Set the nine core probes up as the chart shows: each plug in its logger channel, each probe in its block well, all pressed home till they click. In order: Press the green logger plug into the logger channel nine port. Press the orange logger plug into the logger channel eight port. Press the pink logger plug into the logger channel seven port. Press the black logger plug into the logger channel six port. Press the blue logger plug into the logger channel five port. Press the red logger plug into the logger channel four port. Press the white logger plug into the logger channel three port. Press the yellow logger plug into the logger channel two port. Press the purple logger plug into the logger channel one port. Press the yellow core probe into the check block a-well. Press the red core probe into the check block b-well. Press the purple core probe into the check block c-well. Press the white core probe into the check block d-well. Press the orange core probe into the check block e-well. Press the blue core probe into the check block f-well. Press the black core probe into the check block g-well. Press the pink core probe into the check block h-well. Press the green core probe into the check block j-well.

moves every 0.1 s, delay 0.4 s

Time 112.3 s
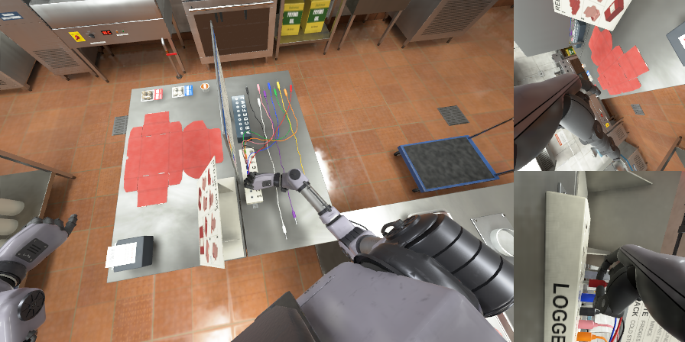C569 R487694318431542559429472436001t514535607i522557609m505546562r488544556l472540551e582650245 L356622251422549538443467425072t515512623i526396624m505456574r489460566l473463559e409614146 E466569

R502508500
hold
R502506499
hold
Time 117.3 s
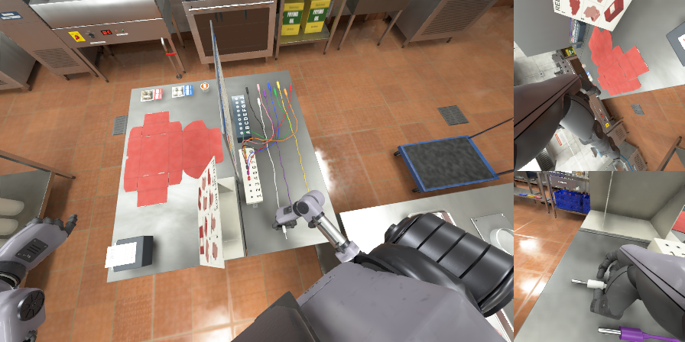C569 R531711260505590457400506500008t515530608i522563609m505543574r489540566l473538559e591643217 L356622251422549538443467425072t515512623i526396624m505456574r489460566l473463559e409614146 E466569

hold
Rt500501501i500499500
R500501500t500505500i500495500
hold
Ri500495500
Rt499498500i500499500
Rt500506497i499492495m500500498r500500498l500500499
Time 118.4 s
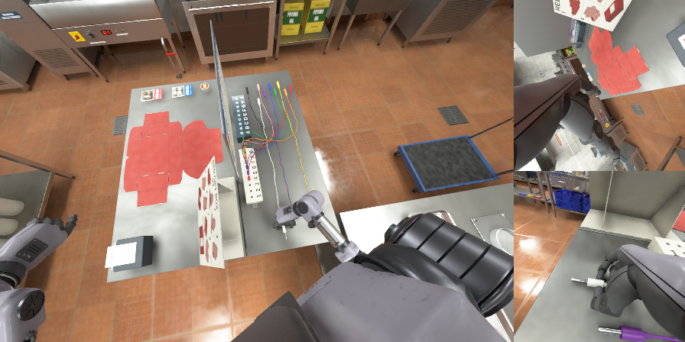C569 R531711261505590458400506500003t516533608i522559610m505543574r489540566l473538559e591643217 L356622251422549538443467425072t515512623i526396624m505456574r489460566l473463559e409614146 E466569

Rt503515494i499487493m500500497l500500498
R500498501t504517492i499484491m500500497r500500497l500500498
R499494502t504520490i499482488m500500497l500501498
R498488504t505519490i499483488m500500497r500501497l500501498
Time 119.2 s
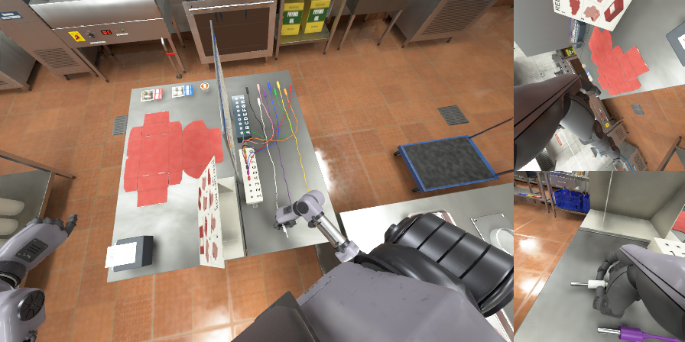C569 R531710261505590458400506500000t513535607i522556608m505544567r489540559l473538554e591643218 L356622251422549538443467425072t515512623i526396624m505456574r489460566l473463559e409614146 E466569

R481467530516495510500r500502499l500501499
R480472530520494512500
R480477529521494512500t504512494i499489493m500501500
R481482527521494512500t504514493i499487492
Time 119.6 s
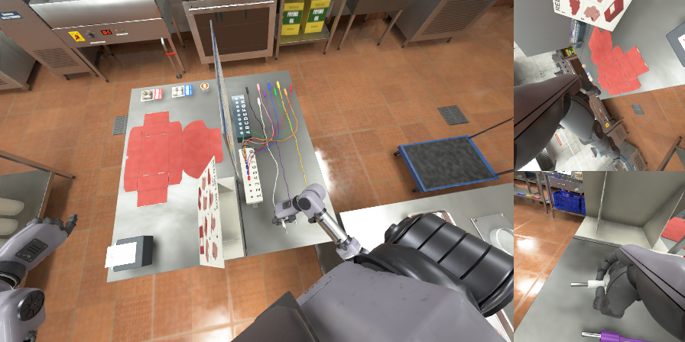C569 R528700267504592461400505500000t513535608i522556609m505544563r488541556l472539552e592644221 L356622251422549538443467425072t515512623i526396624m505456574r489460566l473463559e409614146 E466569

R481485525521494513500t505517491i499485490
R481488523521494512500t505519489i499483488
R482490522521494512500t506521488i499482487
R481492521521494513500t506520488
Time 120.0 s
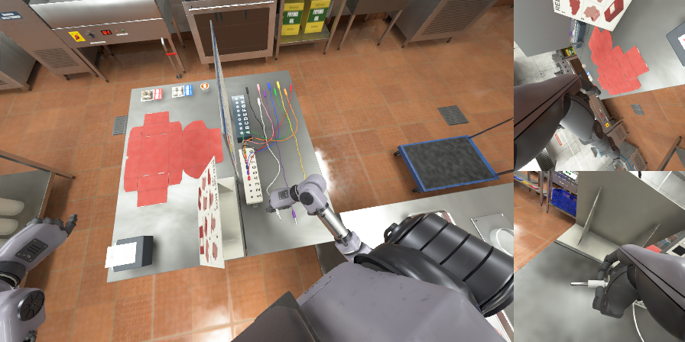C569 R519688280491599486401490491001t514535608i522556609m505545562r488543555l472540551e590645224 L356622251422549538443467425072t515512623i526396624m505456574r489460566l473463559e409614146 E466569

R483494520521494513500
R483496518521494512500t506521488i498481486
R483497518521494512500
R482499517521494513500
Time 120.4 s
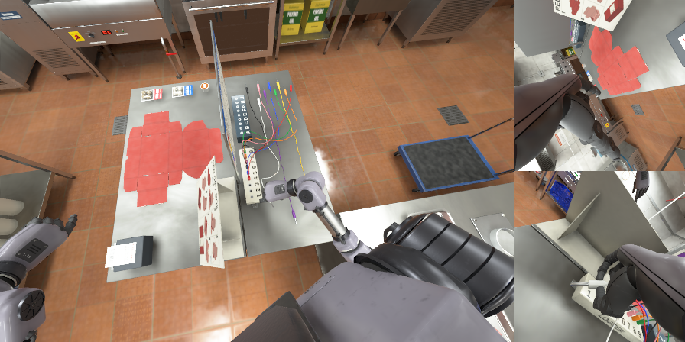C569 R510682291472595515406476476000t513535607i522556608m505545562r488543555l472540551e589646226 L356622251422549538443467425072t515512623i526396624m505456574r489460566l473463559e409614146 E466569

R483501516521494513500
R484503515521494512500
R484505513520494512500
R486507511518495511500t507519489i498482487
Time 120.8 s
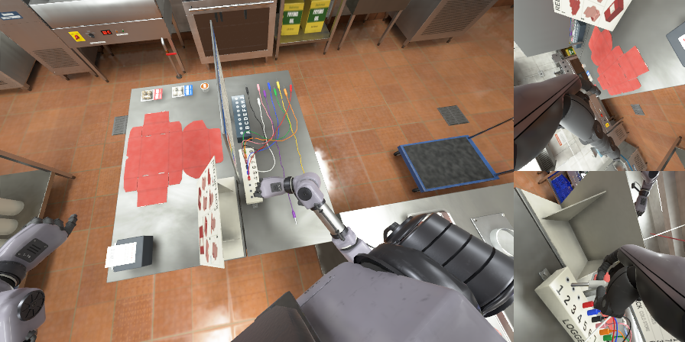C569 R501680300453580538414469459000t513536607i522556608m505545562r488543555l472540551e589646228 L356622251422549538443467425072t515512623i526396624m505456574r489460566l473463559e409614146 E466569

R489508509514496508500t507515491i499485490
R492509506508498504500t507515492i499486491
R493511504503499502500t506510495i499490494m500500499l500501499
R496509502t505509496i499491495
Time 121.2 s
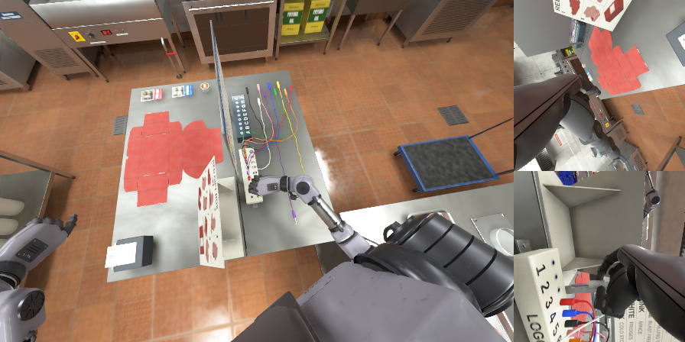C569 R493680307436555554424469442000t512536607i522556608m505545562r488543555l472540551e589647233 L356622251422549538443467425072t515512623i526396624m505456574r489460566l473463559e409614146 E466569

R499505501
Rm500500501l500500501
R500501499
hold
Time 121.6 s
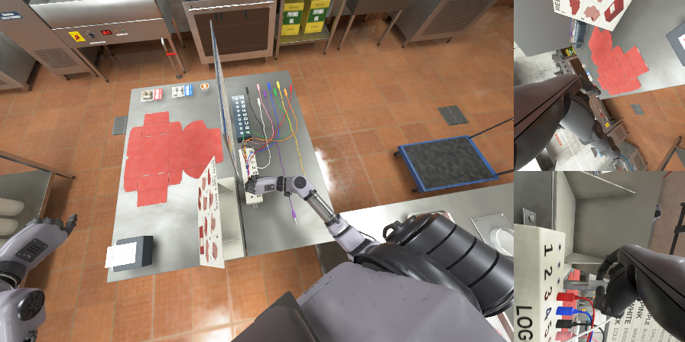C569 R489684310430542558429471436001t514535607i522556608m505545562r488543555l472540550e586648237 L356622251422549538443467425072t515512623i526396624m505456574r489460566l473463559e409614146 E466569

hold
hold
R500503501
R500505501
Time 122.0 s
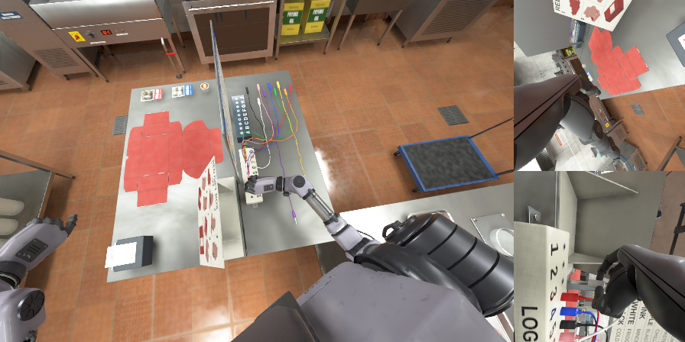C569 R489685311430542558429471436001t515534608i522556609m505545562r488543555l472541550e586649237 L356622251422549538443467425072t515512623i526396624m505456574r489460566l473463559e409614146 E466569

R500505500
R500504500
hold
hold
hold
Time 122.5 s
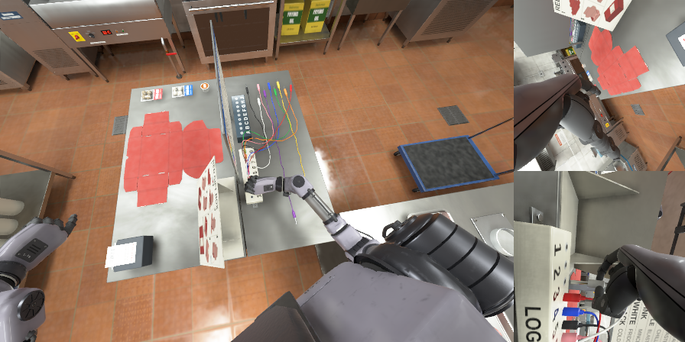C569 R488686311430542558429471436002t515534608i522556609m505545563r488543555l472541551e585649238 L356622251422549538443467425072t515512623i526396624m505456574r489460566l473463559e409614146 E466569

hold
R500501500
R499502501
R499502501
R500502500
R500502500
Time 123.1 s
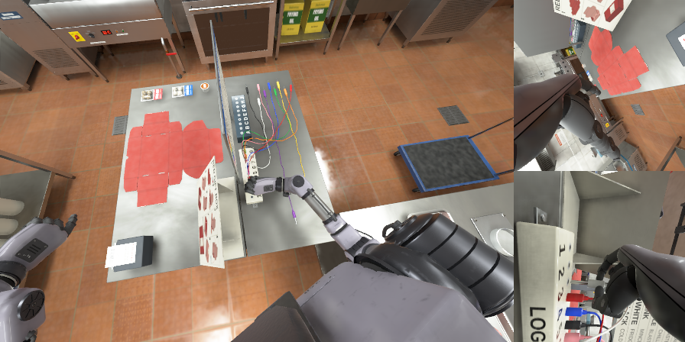C569 R488687311430542558429471436002t515534608i522556609m505545563r488543555l472541551e585649238 L356622251422549538443467425072t515512623i526396624m505456574r489460566l473463559e409614146 E466569

R500502500
R500502500
R500503500
R500503499
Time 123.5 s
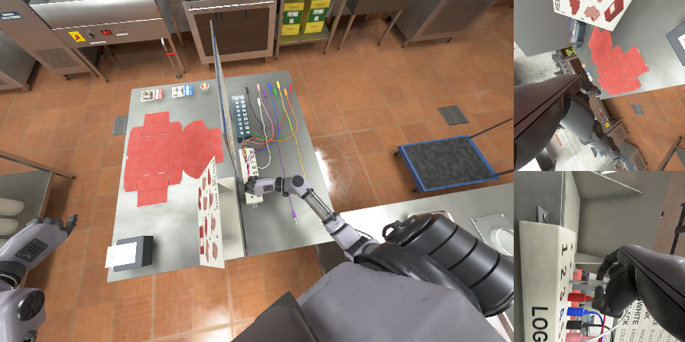C569 R488688311430542558429471436002t515534608i522556609m505545563r488543555l472541551e585649238 L356622251422549538443467425072t515512623i526396624m505456574r489460566l473463559e409614146 E466569

R500502499
R501502499
R501502499
hold
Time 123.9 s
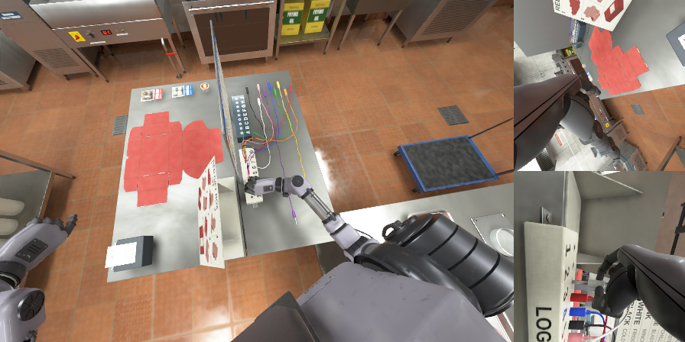C569 R488689311430542558429471436002t515534608i522556609m505545563r488543555l472541551e585649239 L356622251422549538443467425072t515512623i526396624m505456574r489460566l473463559e409614146 E466569

hold
hold
R500502500t502509496i499492496
R500504500t502508496i499493496
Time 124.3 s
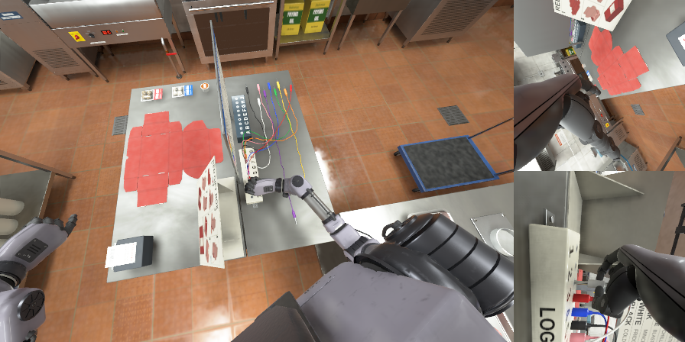C569 R488690311430542558429471436002t515534608i522556609m505545563r488543555l472541551e585649238 L356622251422549538443467425072t515512623i526396624m505456574r489460566l473463559e409614146 E466569

R500505500
R500505500i499494496
R501506500t503509496i500492495
R502507499t503510496i499491495
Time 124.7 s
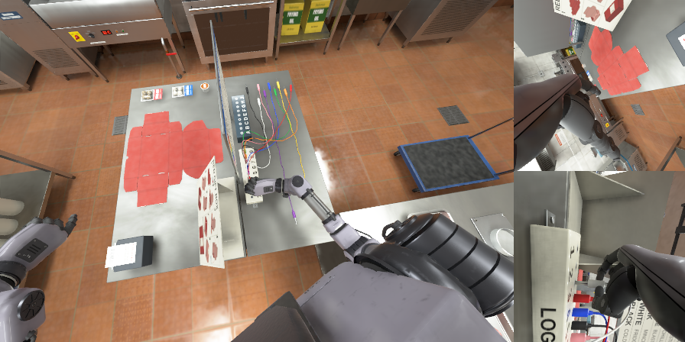C569 R488691310430542558429471436002t515534608i522556609m505545563r488543555l472541551e585649238 L356622251422549538443467425072t515512623i526396624m505456574r489460566l473463559e409614146 E466569

R502507499t503511495i499489494
R501506500t504513494i499488493
R501507500t504514493i499487492
R502508499i499486492
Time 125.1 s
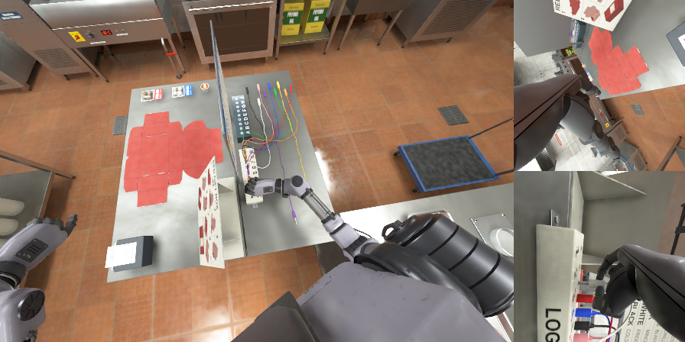C569 R488692311430542558429471436001t514535607i522557608m505545563r488543555l472541551e584649239 L356622251422549538443467425072t515512623i526396624m505456574r489460566l473463559e409614146 E466569

R502508499
R502509499
R502510499
R502510499
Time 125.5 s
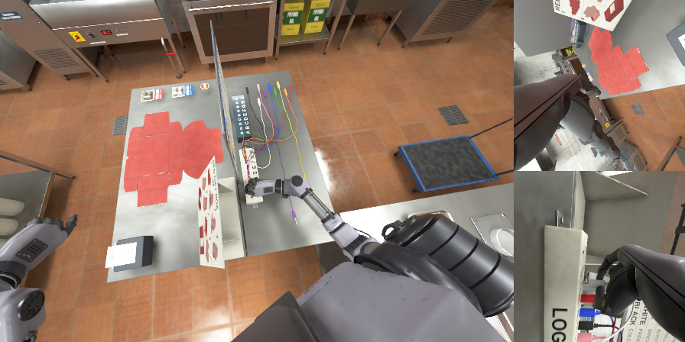C569 R488694311430542558429470436001t513535607i522557608m505545563r488543555l472541551e584649239 L356622251422549538443467425072t515512623i526396624m505456574r489460566l473463559e409614146 E466569

R502510499
R502510499
R502509499
hold
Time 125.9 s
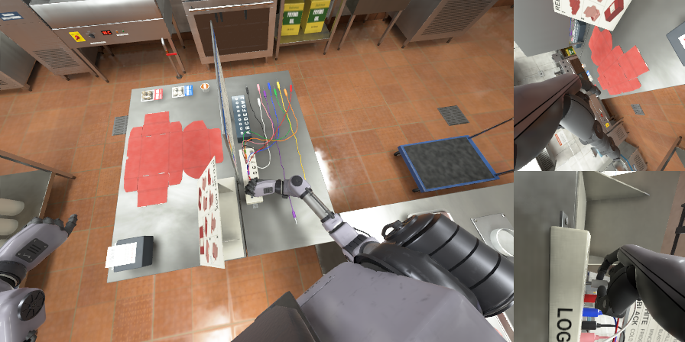C569 R489695311430542558429470436000t512536606i522557608m505545563r488543555l472541551e584649240 L356622251422549538443467425072t515512623i526396624m505456574r489460566l473463559e409614146 E466569

R502504499t506514494i499485491
hold
Rl500499500
R501501500t505509496i499489494m500499503r500499503l500498502
